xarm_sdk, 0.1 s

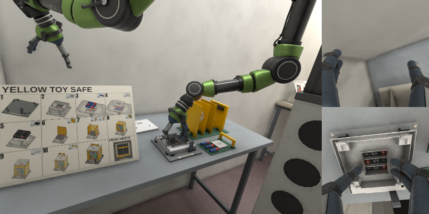R 316 72 37, -1 -1 -100, -18 -98 1, 56, tips 0 -36 145, 12 37 147, -12 37 147. L 702 480 338, 59 -2 -81, -50 -80 -35, 126, tips 0 75 145, 12 -74 147, -12 -74 147. Base. Camera -138 570 410, 72 -62 -32, -62 -78 11
right.set_servo_cartesian([316.1, 71.8, 36.7, 179.4, 0.4, -10.4])
right.set_gripper_position(376)
right.move_thumb(0.0, -35.7, 145.1)
right.move_index(11.5, 37.1, 146.7)
right.move_middle(-11.5, 37.2, 146.8)
left.set_servo_cartesian([702.0, 479.6, 338.4, -156.7, -28.7, -43.7])
left.set_gripper_position(850)
left.move_thumb(0.0, 75.2, 145.4)
left.move_index(11.5, -74.1, 146.5)
left.move_middle(-11.5, -74.1, 146.5)
base.move(0.0, 0.0, 0.0)

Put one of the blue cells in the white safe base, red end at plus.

right.set_servo_cartesian([296.9, 51.2, 79.1, 180.4, 0.1, -11.3])
right.set_gripper_position(384)
right.move_thumb(0.0, -37.7, 145.1)
right.move_index(11.5, 36.9, 146.7)
right.move_middle(-11.5, 37.0, 146.8)
left.set_servo_cartesian([701.6, 479.2, 339.0, -156.7, -28.7, -43.7])
base.move(0.1, 0.1, 0.0)
